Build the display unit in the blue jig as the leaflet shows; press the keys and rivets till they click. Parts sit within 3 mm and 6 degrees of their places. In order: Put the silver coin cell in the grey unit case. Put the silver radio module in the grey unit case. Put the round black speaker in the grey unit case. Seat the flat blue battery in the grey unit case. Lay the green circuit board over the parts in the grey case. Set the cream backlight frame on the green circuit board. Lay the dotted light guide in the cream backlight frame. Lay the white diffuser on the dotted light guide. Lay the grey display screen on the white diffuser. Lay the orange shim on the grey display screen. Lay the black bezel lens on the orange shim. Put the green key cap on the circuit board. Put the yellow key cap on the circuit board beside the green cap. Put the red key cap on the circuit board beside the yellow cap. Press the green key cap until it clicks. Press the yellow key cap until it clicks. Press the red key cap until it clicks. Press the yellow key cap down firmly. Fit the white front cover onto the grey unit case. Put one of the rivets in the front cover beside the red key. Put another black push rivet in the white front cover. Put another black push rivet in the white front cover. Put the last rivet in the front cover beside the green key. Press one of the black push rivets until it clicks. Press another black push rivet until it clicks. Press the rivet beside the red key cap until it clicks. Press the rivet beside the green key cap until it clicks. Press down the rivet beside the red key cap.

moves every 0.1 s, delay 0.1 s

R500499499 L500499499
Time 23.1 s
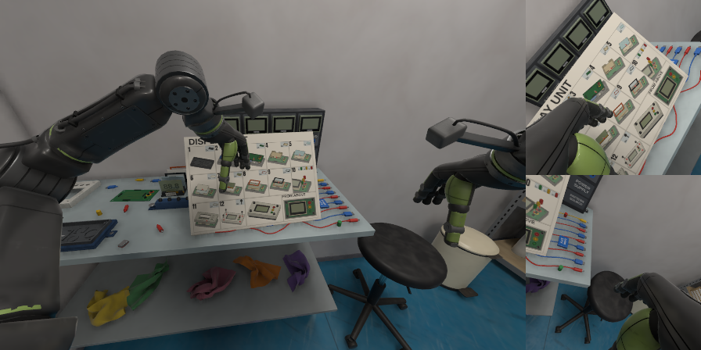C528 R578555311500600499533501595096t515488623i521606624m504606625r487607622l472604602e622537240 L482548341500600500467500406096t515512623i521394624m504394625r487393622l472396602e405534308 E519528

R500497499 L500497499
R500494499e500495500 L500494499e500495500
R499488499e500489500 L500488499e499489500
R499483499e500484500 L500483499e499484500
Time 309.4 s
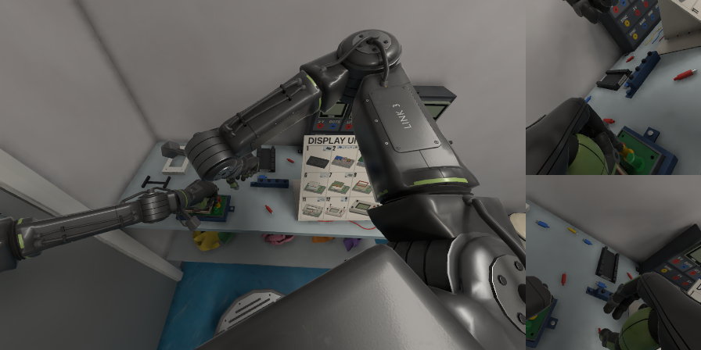C550 R480596325500600500526500597019t515530624i524564625m506564625r490541566l478539559e541526331 L456632333514597522448526419000t521456580i517453624m506456574r490460566l477462560e385559257 E475549

L501488503i499493501
L501492510i499497501
L502499515i500499500
L502505511i500501500
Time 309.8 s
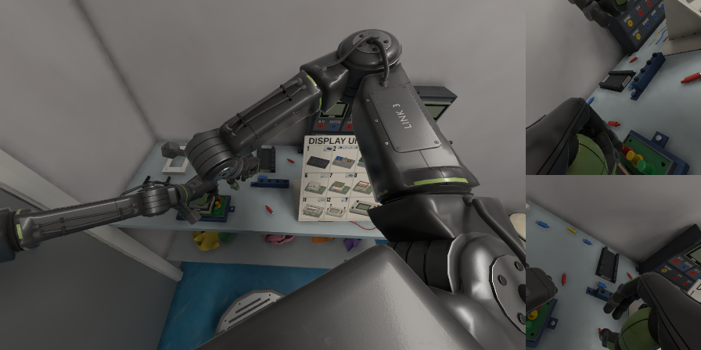C550 R481596324500600500526500597019t515530624i524564625m506564625r490541566l478539559e541526330 L456630336514597522448526419000t521456580i517451625m506456574r490460566l477462560e386556258 E475549

L501508503
L499507499
L499504498i500501500
L499505497
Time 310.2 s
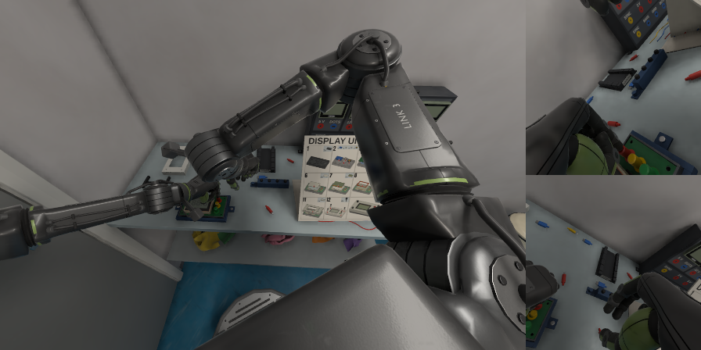C550 R481596324500600500526500597019t515530624i524564625m506564625r490541566l478539559e541526330 L456632338514597522448526419000t521456580i517452625m506456574r490460566l477462560e388558260 E475549

L499507498
L499507498
hold
hold
hold
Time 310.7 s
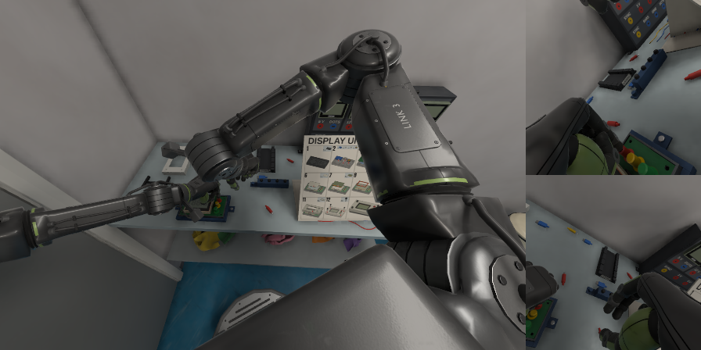C550 R481596324500600500526500597019t515530624i524564625m506564625r490541566l478539559e540526331 L456633338514596522448527419000t521456580i517452625m506456574r490460566l477462560e388559260 E475549

L498508497
L497510496
L497512495
L497514495
L497515495
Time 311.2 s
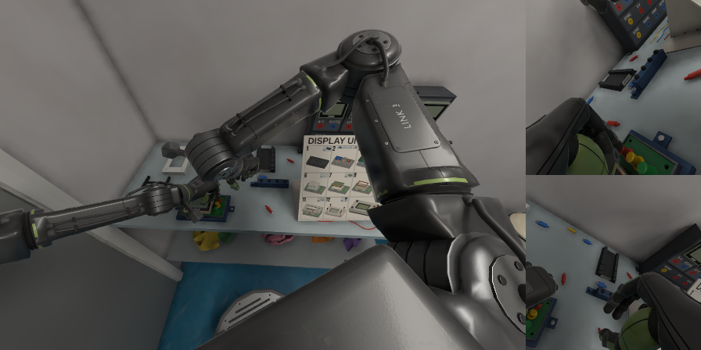C549 R481596325500600500526500597019t515530624i524564625m506564625r490541566l478539559e540526331 L456633338515596523448527419000t521456580i517451625m506456574r490460566l477462560e387560260 E475549

hold
Li500502499
L496515496
hold
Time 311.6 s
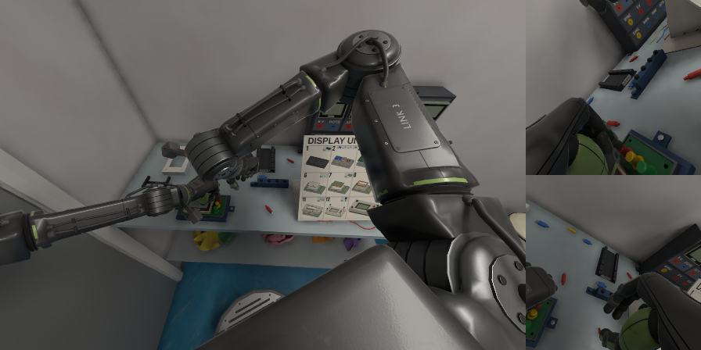C549 R480596325500600500526500597019t515530624i524564625m506564625r490541566l478539559e540527331 L456633338515596523448528419000t521456580i517451625m506456574r490460566l477462560e387560260 E475549

Li500502499
L497514497
hold
L498515495
hold
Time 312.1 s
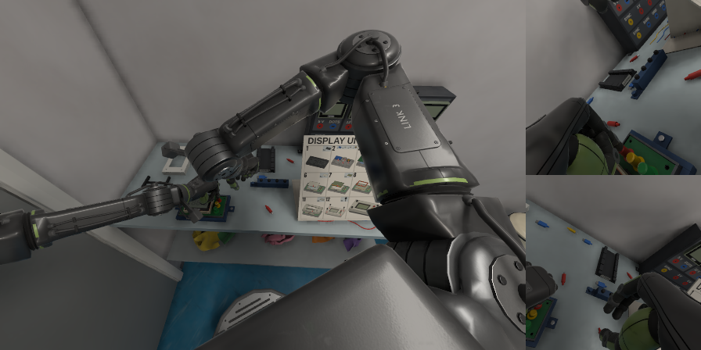C549 R480596325500600500526500597019t515530624i524564625m506564625r490541566l478539559e540527331 L456633338515596523448528419000t521456580i517453624m506456574r490460566l477462560e387560260 E475549

L497514494
L497514495
L497510496
L498506497
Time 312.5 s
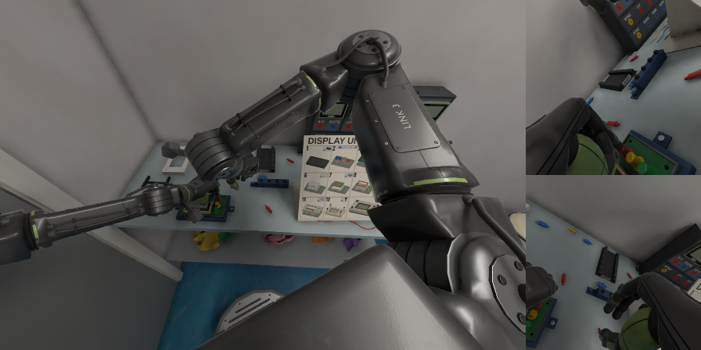C549 R480596325500600500526500597019t515530624i524564625m506564625r490541566l478539559e540527331 L456633338515596523448527419000t521456580i517452624m506456574r490460566l477462560e387560260 E475549

L500502499i500500499
L500497500
L500490499
L499484496i500499500
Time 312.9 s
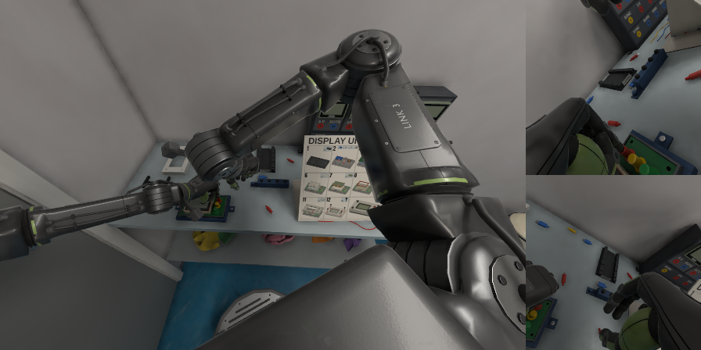C550 R481596324500600500526500597019t515530624i524564625m506564625r490541566l478539559e541526330 L456631338514597522448526419000t521456580i518454624m506456574r490460566l477462560e388557260 E475549

L495484487i500499500
L491489478
L488493472i500499500
L486496470
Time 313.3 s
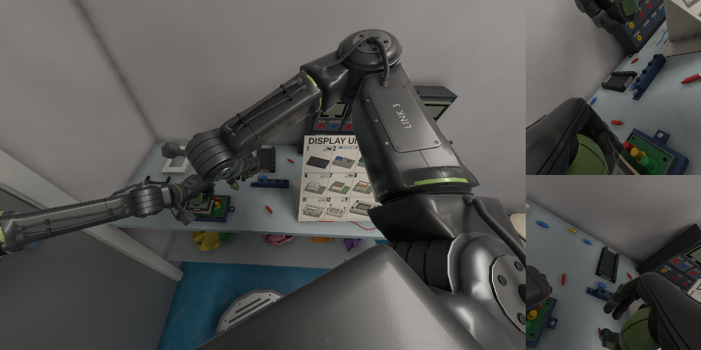C550 R481596324500600500526500597019t515530624i524564625m506564625r490541566l478539559e541526330 L452626330514597522448526419000t521456580i518455623m506456574r490460566l477462560e382554253 E475549

L486498470i500499500e484496475
L487498470i499497501
L490498475
L493499482i500498501
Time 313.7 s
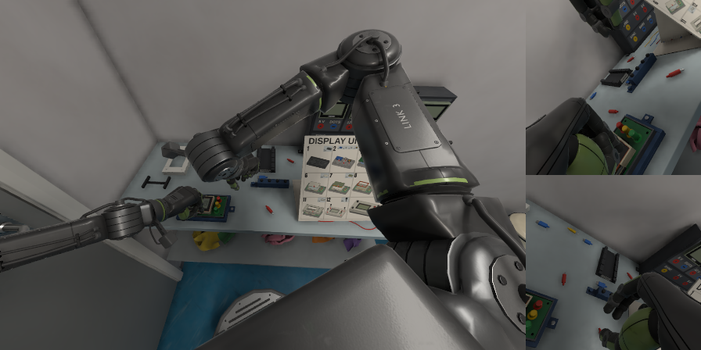C550 R481596324500600500526500597019t515530624i524564625m506564625r490541566l478539559e541526330 L447626318514597522448526419000t521456580i518454624m506456574r490460566l477462560e375554242 E475549

L496499490i500498501
hold
hold
hold
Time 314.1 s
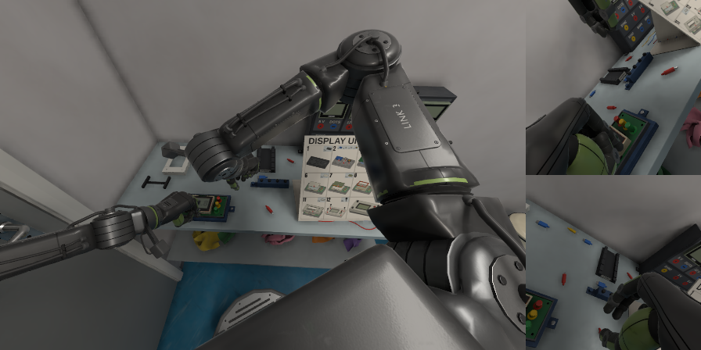C550 R481596324500600500526500597019t515530624i524564625m506564625r490541566l478539559e541526330 L445626315514597522448526419000t521456580i518453624m506456574r490460566l477462560e374553239 E475549

hold
L506501507
L512503516
L516505523
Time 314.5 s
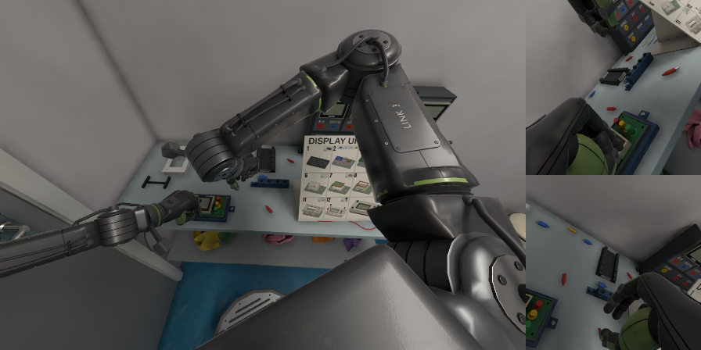C550 R481596324500600500526500597019t515530624i524564625m506564625r490541566l478539559e541526331 L448627319514597522448526419000t521456580i518453624m506456574r490460566l477462560e376555244 E475549

L518506527500500500500
L518506527
L516506524
L510507515
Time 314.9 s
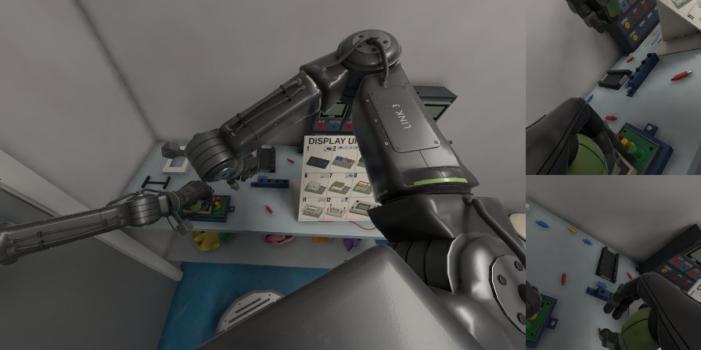C550 R481596324500600500526500597019t515530624i524564625m506564625r490541566l478539559e541526330 L454629329514597521448526419000t521456580i518453624m506456574r490460566l477462560e382556252 E475549

L505509505
L501508499
L499505498
L498505498
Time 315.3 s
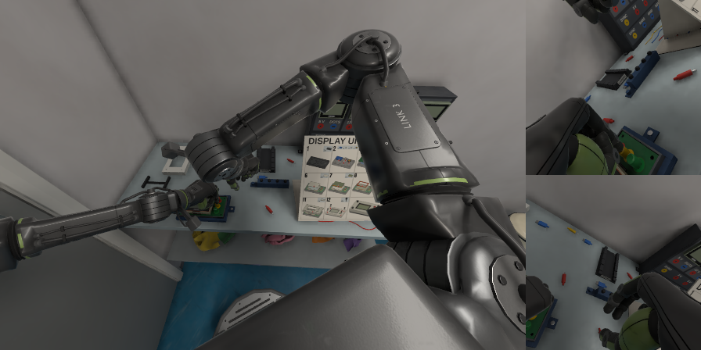C550 R481596324500600500526500597019t515530624i524564625m506564625r490541566l478539559e541526330 L456633332514597522448526419000t521456580i518452624m506456574r490460566l477462560e385560256 E475549

L498506498
Li499500500
L498506498
hold
hold
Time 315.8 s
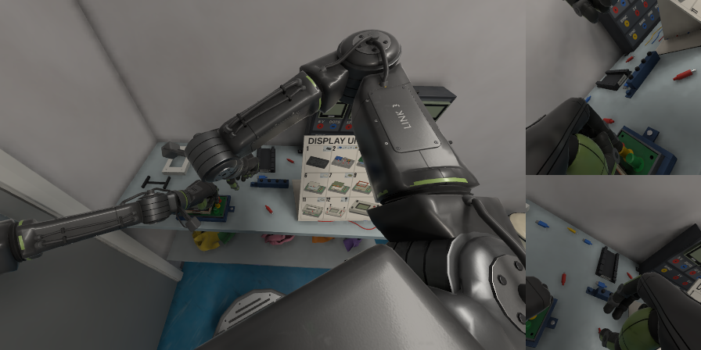C550 R481596324500600500526500597019t515530624i524564625m506564625r490541566l478539559e540526331 L456633332515596522448527419000t521456580i517452625m506456574r490460566l477462560e384561256 E475549

L496508498
L495511498
L493515497
L492519496
hold
